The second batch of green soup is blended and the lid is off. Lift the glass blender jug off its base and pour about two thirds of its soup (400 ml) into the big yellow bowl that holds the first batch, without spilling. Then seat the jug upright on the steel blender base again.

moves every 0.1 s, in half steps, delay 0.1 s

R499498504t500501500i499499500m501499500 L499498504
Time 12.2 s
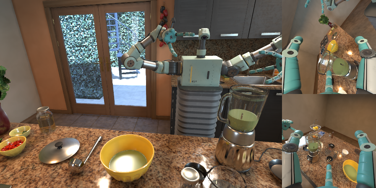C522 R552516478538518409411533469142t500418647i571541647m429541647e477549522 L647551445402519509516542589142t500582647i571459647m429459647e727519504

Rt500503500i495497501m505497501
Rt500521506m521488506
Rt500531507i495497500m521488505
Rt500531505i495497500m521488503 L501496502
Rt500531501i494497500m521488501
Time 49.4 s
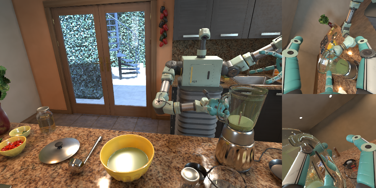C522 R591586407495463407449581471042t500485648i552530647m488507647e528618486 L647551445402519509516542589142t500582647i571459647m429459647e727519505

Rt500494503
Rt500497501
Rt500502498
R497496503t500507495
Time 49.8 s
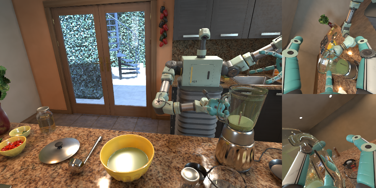C522 R590586407496463407449581471045t500481650i552530647m488507647e527618486 L647551445402519509516542589142t500582647i571459647m429459647e727519505

Rt500510492
Rt500510492
R500500506t500507495
R503504512498498501500t500502502
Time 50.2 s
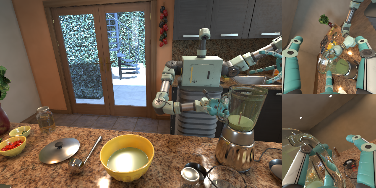C522 R590586407495463407449581471038t500491641i552530647m488507647e528618486 L647551445402519509516542589142t500582647i571459647m429459647e727519505

R506508521498496501500t500498506
R509510529
R508510533498494501500t500492506
R509512537498492501500t500487506
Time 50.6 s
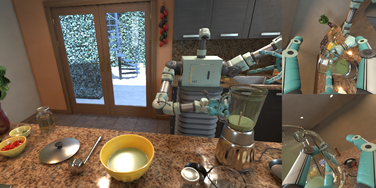C522 R592588411497463407449580469041t500488648i552530647m488507647e527620487 L647551445402519509516542589142t500582647i571459647m429459647e727519505

R508512539500488500500t500492502
R508512541499486498500t500501498
R502514548499480498500t500506496
R493518554500476500500t500505497
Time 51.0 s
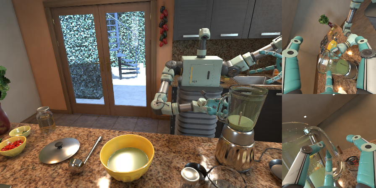C522 R594591417505462407452580465044t500483649i552530647m488507647e524622490 L647551445402519509516542589142t500582647i571459647m429459647e727519505

R483520561500472500500t500503498
R478522565500470500500
R470522569500468500500
R463522572500468500500e404470549
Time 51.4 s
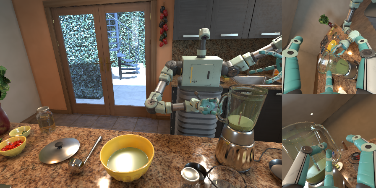C522 R591595428520463409458580458042t500486647i552530647m488507647e511621497 L647551445402519509516542589142t500582647i571459647m429459647e727519505

R442504557498468501500
R421476536498468501500
R405454518498470501500
R400444509500470500500
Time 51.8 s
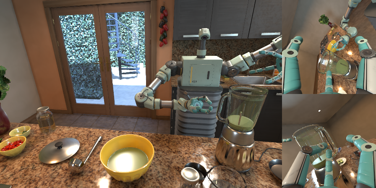C522 R580593435536462415467580450042t500486647i552530647m488507647e492610507 L647551445402519509516542589142t500582647i571459647m429459647e727519505

R421454507500478500500
R454472505
hold
hold
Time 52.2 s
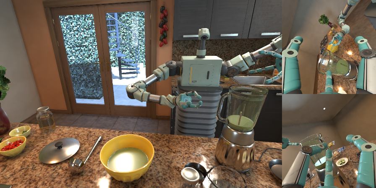C522 R570588436545462419472580447042t500486647i552530647m488507647e482601515 L647551445402519509516542589142t500582647i571459647m429459647e727519505

hold
hold
hold
hold
